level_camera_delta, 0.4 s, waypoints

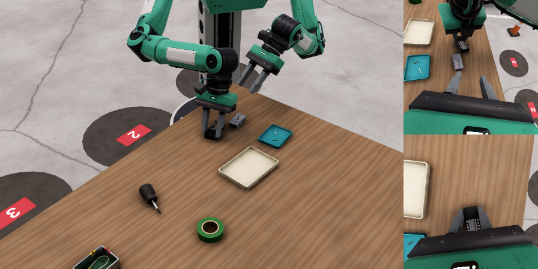R 16 808 1062, -14 95 -28, -90 -1 44, 34. L 129 749 1215, -57 71 -41, -58 0 81, 46. Camera 1651, -1 61 79, 100 2 0

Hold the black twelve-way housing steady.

R484499539500535500491 L500500500
